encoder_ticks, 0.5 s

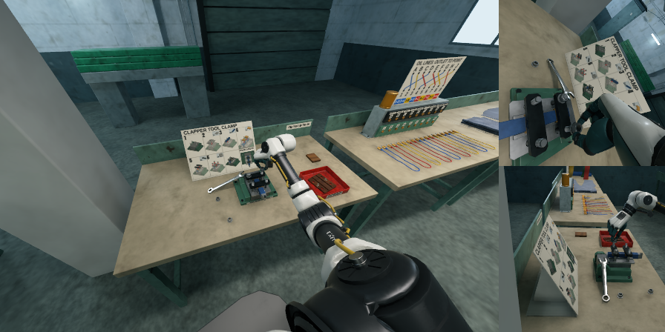R joints 31 33 81 40 -75 -37, 572 -448 1014, 11 -21 -97, 89 46 0, 6, tips 15 31 124, 16 60 126, 7 45 62, -11 42 56, -22 42 51. Torso joints 456. Base. Camera 64 -51 1568, 65 -41 -65, -53 -85 0
2399,2421,2967,2503,1196,1629,6,15,31,124,16,60,126,7,45,62,-11,42,56,-22,42,51,456,0,0,2048

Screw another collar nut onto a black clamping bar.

2398,2409,2938,2497,1221,1611,0,16,46,119,18,45,120,7,45,62,-11,43,55,-22,42,51,456,0,0,2048
